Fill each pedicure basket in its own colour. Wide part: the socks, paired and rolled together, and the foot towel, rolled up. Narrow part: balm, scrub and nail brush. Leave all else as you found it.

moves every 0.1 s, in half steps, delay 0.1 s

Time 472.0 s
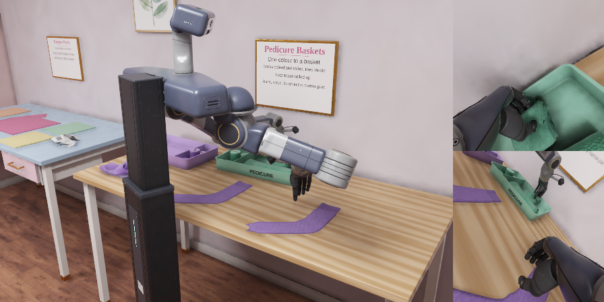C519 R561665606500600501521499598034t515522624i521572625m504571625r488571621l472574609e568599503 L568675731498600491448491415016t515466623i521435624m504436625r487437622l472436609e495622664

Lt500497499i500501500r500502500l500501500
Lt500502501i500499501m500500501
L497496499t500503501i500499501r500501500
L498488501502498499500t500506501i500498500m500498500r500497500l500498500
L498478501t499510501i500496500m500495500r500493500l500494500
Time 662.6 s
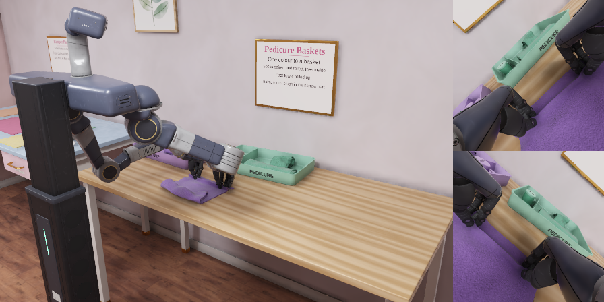C519 R490683672501600507555493583001t514536625i520551626m503552625r487547622l472549609e498616572 L461682699507600502420507441000t515464625i522451625m504450626r487453622l473451609e374648640

Ri499485494
L496512499
Rm501492496
Rt504526490i499485494
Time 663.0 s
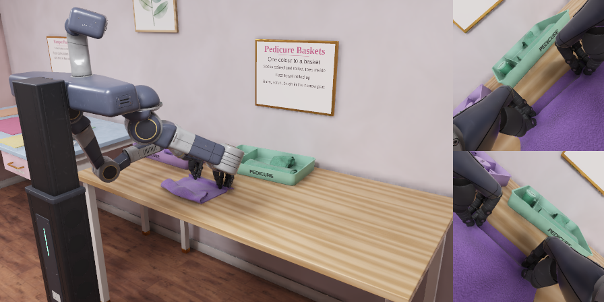C519 R490683672501600507555493583000t513536625i520551626m504552626r487547622l472549609e498616572 L461682699507600502420507441000t515464625i522451625m503451626r487453622l473451609e374648640

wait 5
R501508497
hold
hold
hold
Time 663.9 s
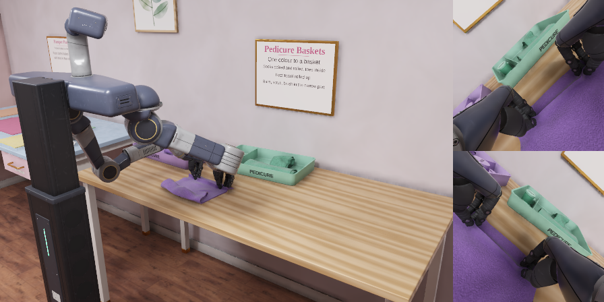C519 R490683671501600507555494583000t515536625i525550626m505552626r487547622l472549609e498616572 L461682699507600502420507441000t515464625i522451625m503451626r487453622l473451609e374648640

R499502496499500498500 L495506497
R498494494 L492498496501500502500
R498482494501500497500 L492486496502500499500
R498470492503500495500 L492472494503500497500
R497464490503500495500 L490464495503500497500
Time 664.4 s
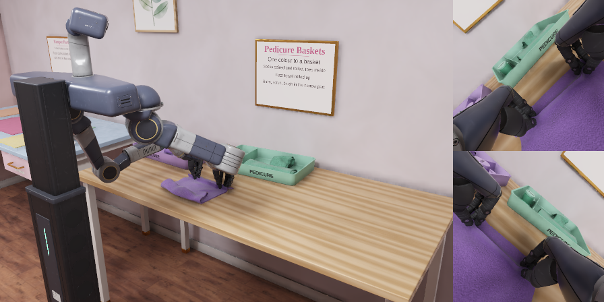C519 R490681671502600507555493583000t515537625i525550626m505552626r487547622l472549609e498616571 L461681698507600502420507441000t515464625i522450625m503451626r487453622l473451609e373649639

R495464491503500497500 L490464495504500499500
R496466493503500497500e509484495 L491468497504500499500
R496468493 L492468496
R495468491501500497500 L491468497501500497500
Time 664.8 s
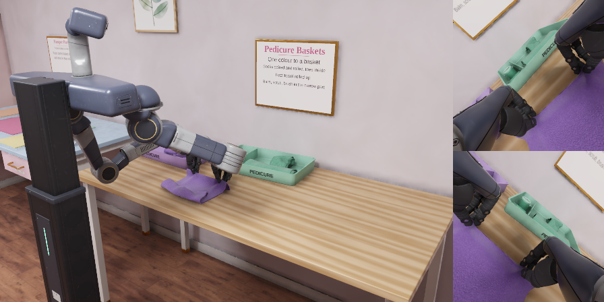C519 R489673670504599510555489583000t515537625i525550626m505552626r487547622l472549609e500613569 L460674697509599505420510441000t515464625i522450625m503451626r487453622l473451609e372649638

R495468491501500497500 L490466495503500497500
R495470491501500497500 L490470495
R496474493501500497500 L492474496502500499500
R496480495 L493480498
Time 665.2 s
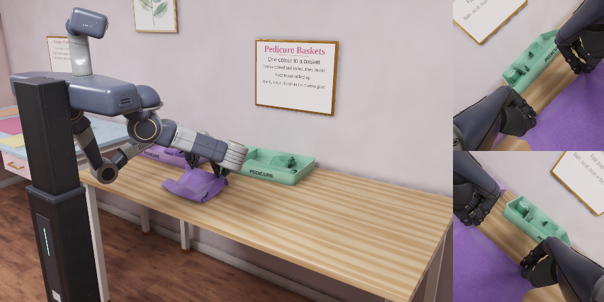C519 R488667668506599511555487583000t515537625i525550626m505552626r487547622l472549609e501611568 L458667696510599506420512441000t515464625i522450625m503451626r487453622l473451609e372649638

R497486497 L496486499
L496492501
hold
hold
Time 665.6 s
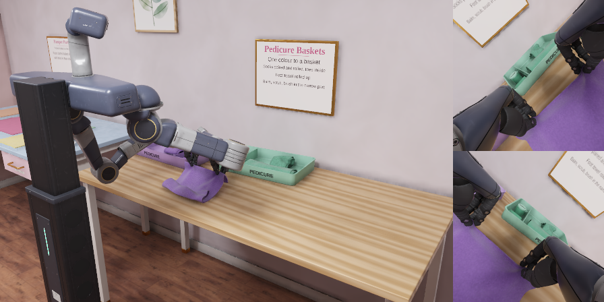C519 R487664668506599512555487583000t515537625i525550626m505552626r487547622l472549609e501610567 L458664695511599507420512441000t515464625i522450625m503451626r487453622l473451609e372649638

hold
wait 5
R500488500501498497500 L494488502501498497500
R499474503503494497500e507482502 L492474501503496497500
R497458505503492497500e509474503 L490458501505494496500
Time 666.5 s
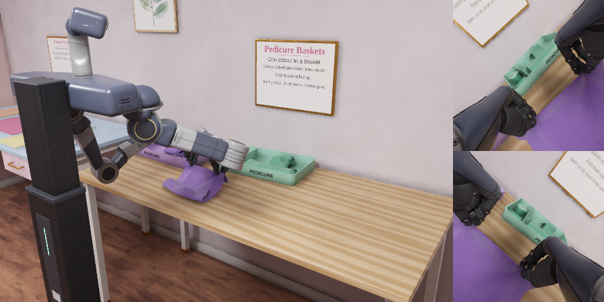C519 R487663668507599512554486583000t515537625i525550626m505552626r487547622l472549609e501610567 L458663695511599507420513441000t515464625i522450625m503451626r487453622l473451609e372649638

R496450508503492495500e510472505 L488448502505492496500
R497444511505492494500e510472505 L488444502505492496500
R497442511505492496500e509472503 L490442503505492494500
R500444513505494496500e508472506 L495442506505494494500
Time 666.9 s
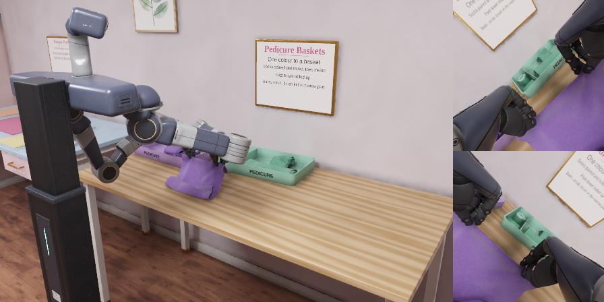C519 R487653670509598515549482585000t515537625i525550626m505552626r487547622l472549609e504604568 L456653696514598511424518437000t515464625i522450625m503451626r487453622l473451609e373649639

R504444513505494496500e505474509 L501444508505496496500
R507444515503496497500e506470511 L504444511505498496500
R509446516503498497500e506470511 L509444514
R512446517505500496500e504472511 L510446518504500499500
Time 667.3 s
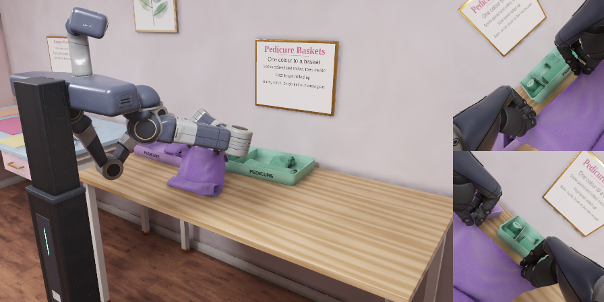C519 R488641673511598519545478586000t515537625i525550626m505552626r487547622l472549609e505598569 L457641698517597515427523435000t515464625i522450625m503451626r487453622l473451609e377646642

R512446517 L512448517503500497500
R511446515503500497500 L511448515505500496500
R511448515503500497500 L511448515
R511448515503500497500 L511446515503500497500
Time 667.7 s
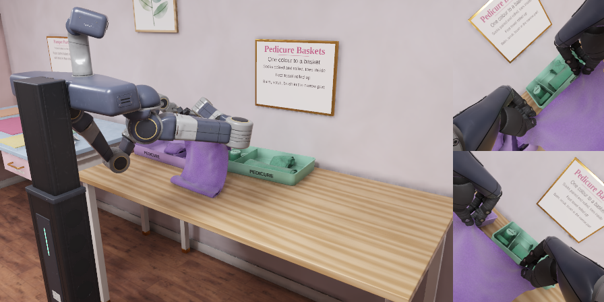C519 R491630678513597522545475586000t515537625i525550626m505552626r487547622l472549609e506592572 L459630702518597518428526436000t515464625i522450625m503451626r487453622l473451609e383641648

R514448517503500497500e501472510 L512446517503500497500
R514448519505498496500e500470513 L512448519503500497500
R515448520e499470515 L513448521503500497500
R515450520503500497500 L513450521503500497500
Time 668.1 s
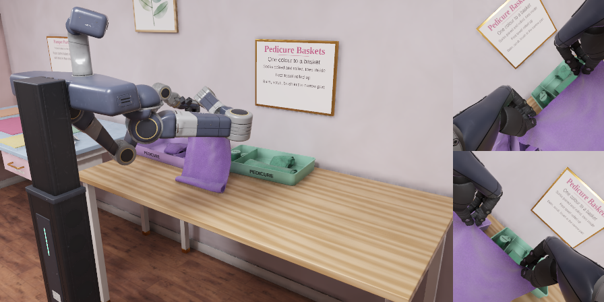C519 R494620681515596524544472585000t515537625i525550626m505552626r487547622l472549609e506586574 L462620705520596520428528436000t515464625i522450625m503451626r487453622l473451609e389634653

R516450522 L516450522503500497500
R518454524503500497500 L516452524503500497500
R518452524 L519454526503500497500
R518454524504500499500 L519454526503500497500
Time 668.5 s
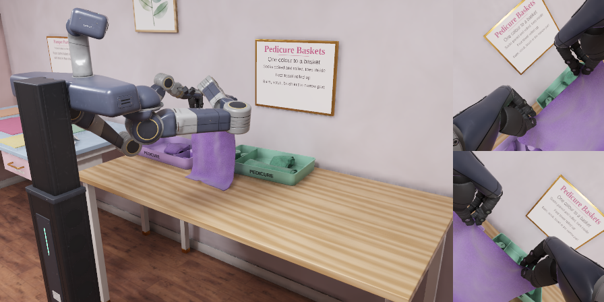C519 R498608687517595526543469585000t515537625i525550626m505552626r487547622l472549609e505581578 L467608711522595522428531437000t515464625i522450625m503451626r487453622l473451609e394627658

R518454524e493476517 L516454524
R515460520503500497500 L515458520504500499500
R512464517 L512464517
R508472512 L508472512503500497500
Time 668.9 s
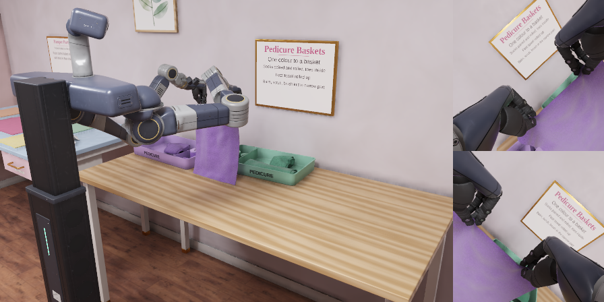C519 R502600692517595527543468584000t515537625i525550626m505552626r487547622l472549609e504576581 L471600716523595523429532438000t515464625i522450625m503451626r487453622l473451609e399618662

R507480508 L505480509
R503490503 L501490504
hold
R497498499
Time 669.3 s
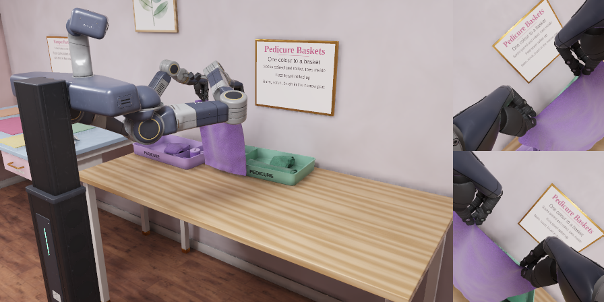C519 R504595695518594528543467584000t515537625i525550626m505552626r487547622l472549609e503575583 L473594719524594525429534438000t515464625i522450625m503451626r487453622l473451609e400614664

hold
hold
hold
hold
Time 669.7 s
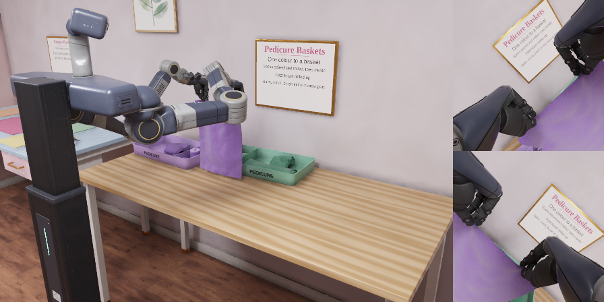C519 R504594695518594528543467584000t515537625i525550626m505552626r487547622l472549609e503575584 L473594719524594525429534438000t515464625i522450625m503451626r487453622l473451609e400614664

hold
hold
hold
hold
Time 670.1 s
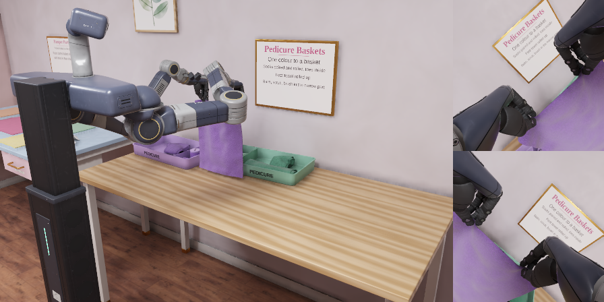C519 R504594695518594528543467584000t515537625i525550626m505552626r487547622l472549609e503575584 L473594719524594525429534438000t515464625i522450625m503451626r487453622l473451609e400614664

R497498497 L496498499
hold
hold
hold
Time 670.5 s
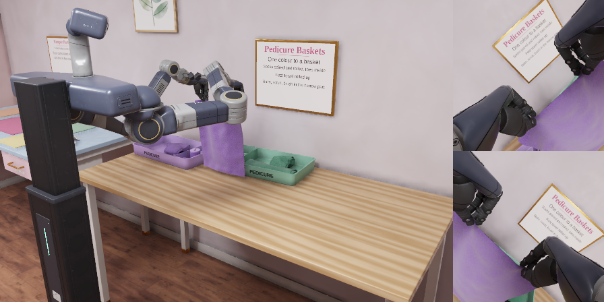C519 R504594695518594528543467584000t515537625i525550626m505552626r487547622l472549609e503575583 L473594719524594525429534438000t515464625i522450625m503451626r487453622l473451609e400614664

hold
hold
hold
hold
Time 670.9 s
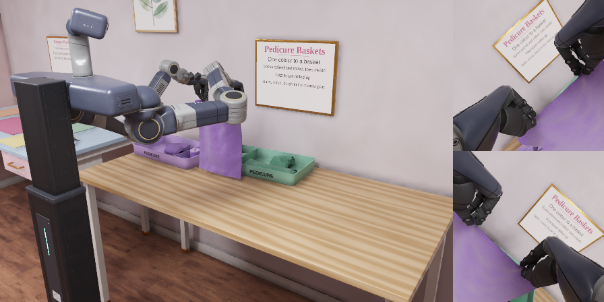C519 R504594695518594528543467584000t515537625i525550626m505552626r487547622l472549609e503575583 L473594719524594525429534438000t515464625i522450625m503451626r487453622l473451609e400614664

hold
hold
hold
hold
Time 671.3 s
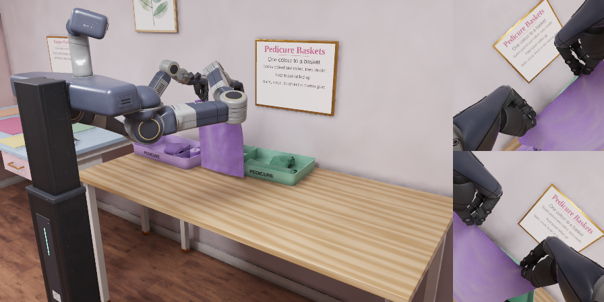C519 R504594695518594528543467584000t515537625i525550626m505552626r487547622l472549609e503575583 L473594719524594525429534438000t515464625i522450625m503451626r487453622l473451609e400614664

hold
hold
hold
hold
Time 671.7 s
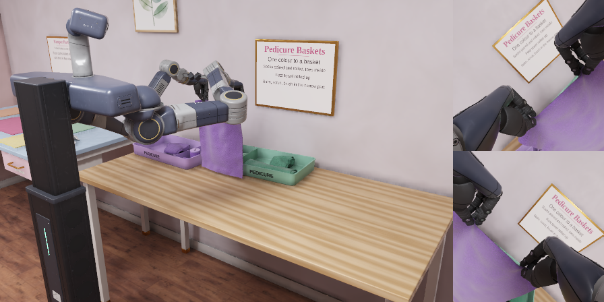C519 R504594695518594528543467584000t515537625i525550626m505552626r487547622l472549609e503575583 L473594719524594525429534438000t515464625i522450625m503451626r487453622l473451609e400614664

hold
hold
hold
hold
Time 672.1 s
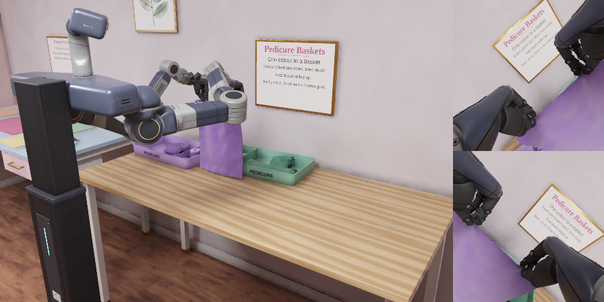C519 R504594695518594528543467584000t515537625i525550626m505552626r487547622l472549609e503575583 L473594719524594525429534438000t515464625i522450625m503451626r487453622l473451609e400614664

hold
hold
hold
hold
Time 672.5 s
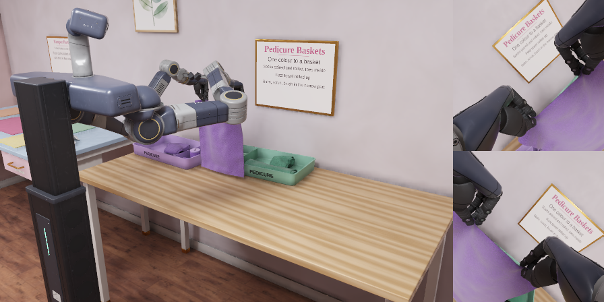C519 R504594695518594528543467584000t515537625i525550626m505552626r487547622l472549609e503575583 L473594719524594525429534438000t515464625i522450625m503451626r487453622l473451609e400614664

hold
hold
hold
hold
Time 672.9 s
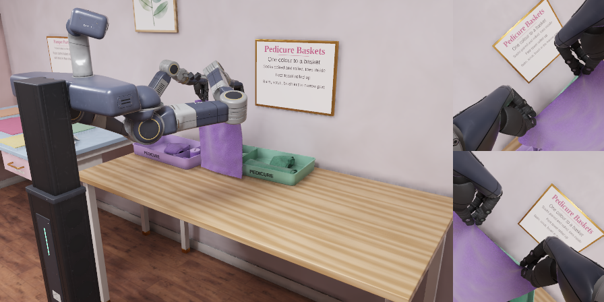C519 R504594695518594528543467584000t515537625i525550626m505552626r487547622l472549609e503575583 L473594719524594525429534438000t515464625i522450625m503451626r487453622l473451609e400614664

hold
hold
hold
hold
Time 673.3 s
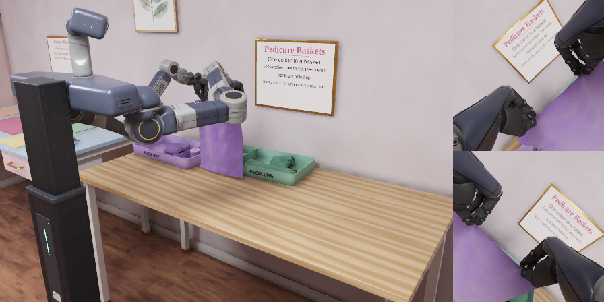C519 R504594695518594528543467584000t515537625i525550626m505552626r487547622l472549609e503575583 L473594719524594525429534438000t515464625i522450625m503451626r487453622l473451609e400614664

hold
hold
hold
hold
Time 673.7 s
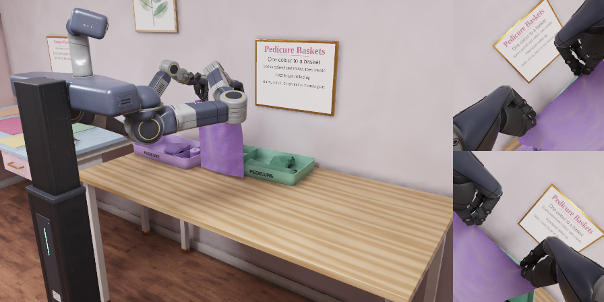C519 R504594695518594528543467584000t515537625i525550626m505552626r487547622l472549609e503575583 L473594719524594525429534438000t515464625i522450625m503451626r487453622l473451609e400614664

hold
hold
hold
hold
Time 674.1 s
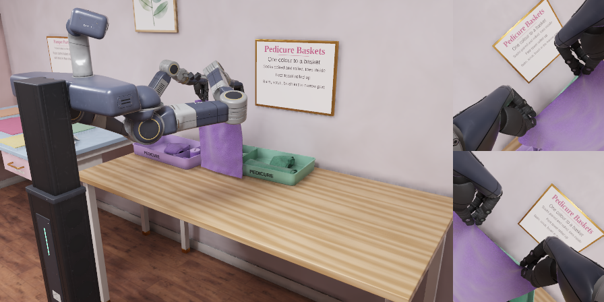C519 R504594695518594528543467584000t515537625i525550626m505552626r487547622l472549609e503575583 L473594719524594525429534438000t515464625i522450625m503451626r487453622l473451609e400614664

hold
hold
hold
hold
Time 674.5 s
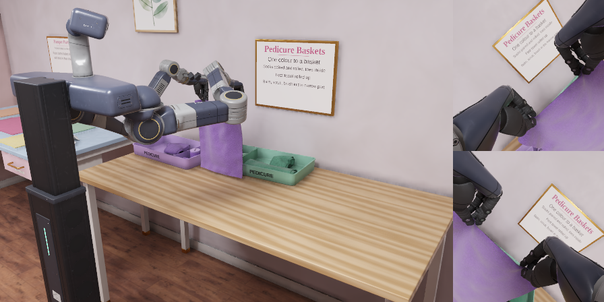C519 R504594695518594528543467584000t515537625i525550626m505552626r487547622l472549609e503575583 L473594719524594525429534438000t515464625i522450625m503451626r487453622l473451609e400614664

hold
hold
hold
hold
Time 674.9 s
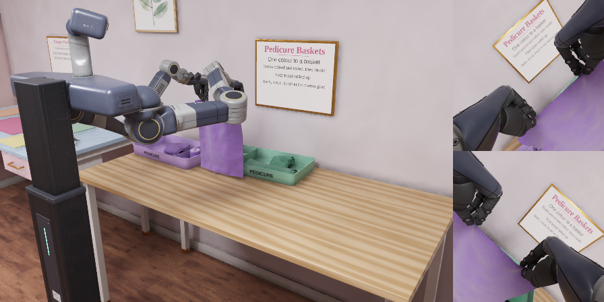C519 R504594695518594528543467584000t515537625i525550626m505552626r487547622l472549609e503575583 L473594719524594525429534438000t515464625i522450625m503451626r487453622l473451609e400614664

R501506504 L501506504
R507518508502500499500 L507518508500498500500
R507536508 L507536508498498501500
R503544503 L503546503
R489540487e505516490 L489540487
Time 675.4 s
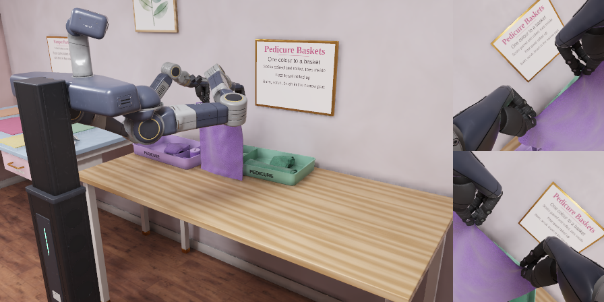C519 R505599697518594529543466584000t515537625i525550626m505552626r487547622l472549609e503577584 L474599721523594524430534437000t515464625i522450625m503451626r487453622l473451609e399616663

R475528468500502500500 L475528468500500500500
R465518457 L465516457
R463510455498500501500 L463510455499500503500
R465510457 L465510457
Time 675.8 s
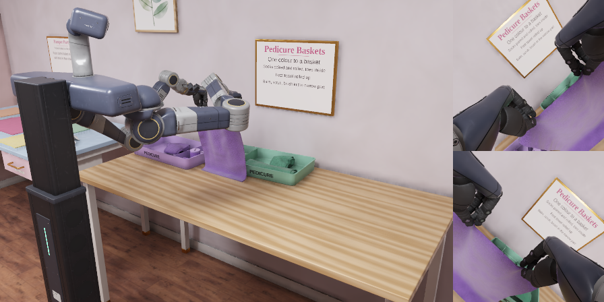C519 R501606691518594529544466583000t515537625i525550626m505552626r487547622l472549609e504581580 L470606715523594524430534437000t515464625i522450625m503451626r487453622l473451609e396624659

R466512458e506504479 L465514457
R466518458497500503500e506506479 L466518458496500501500
R466524460e505510482 L466522460497500503500
R467530462 L469528462497500503500e479528479
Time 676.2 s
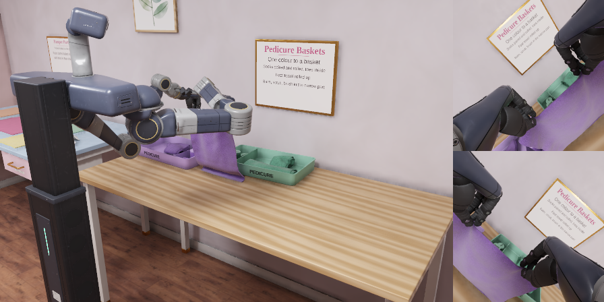C519 R494609682517594528544467584000t515537625i525550626m505552626r487547622l472549609e506582574 L463609706523595523429532437000t515464625i522450625m503451626r487453622l473451609e392631655

R469530464496500501500 L469530464
R469532464 L469532464499500503500
R469534464497500503500 L469534464497500503500
R472534465497498503500 L473532467
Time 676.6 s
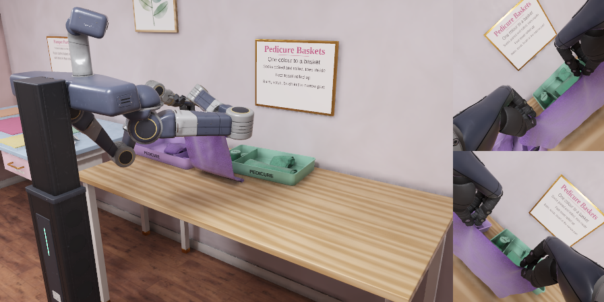C519 R488616674516595526544469584000t515537625i525550626m505552626r487547622l472549609e507585570 L457616698521595522429530436000t515464625i522450625m503451626r487453622l473451609e387638650

R473536467 L473536467497500503500
R473536469496500501500 L473538467497500503500
R473536469497500503500 L473536467497500503500
R473536469497500503500e500518485 L473536467496500501500
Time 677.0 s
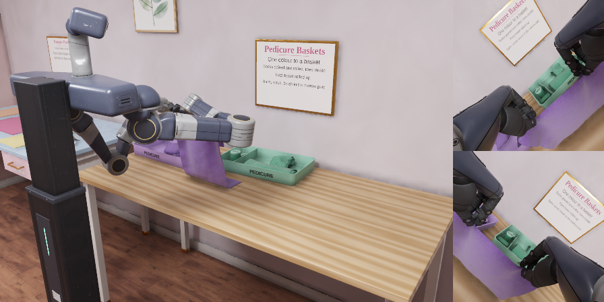C519 R482624667515596524544472585000t515537625i525550626m505552626r487547622l472549609e507591566 L451624690519596520429528436000t515464625i522450625m503451626r487453622l473451609e381644644

R473538467496500501500e498518488 L473538467496500501500
R473538467496500501500e498520488 L473538469497500503500
R473538469497500503500e496522489 L473538469497500503500
R473538469e494524489 L473538469497500503500
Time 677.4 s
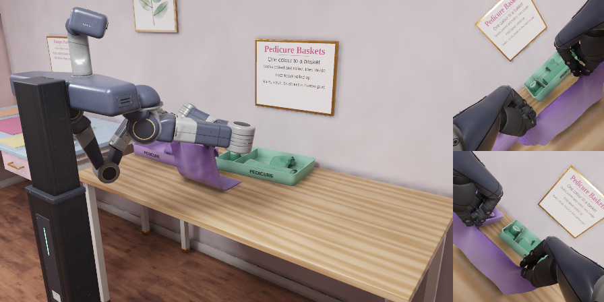C519 R477633660513597522545475586000t515537625i525550626m505552626r487547622l472549609e507595563 L446632683518597517428525435000t515464625i522450625m503451626r487453622l473451609e373649637

R473538467496500501500e496522489 L473538469497500503500
R473538467496500501500e496522489 L473538467497500503500
R473538469497500503500e494524487 L473538467497500503500
R473538469497500503500e494524487 L473538469497500503500
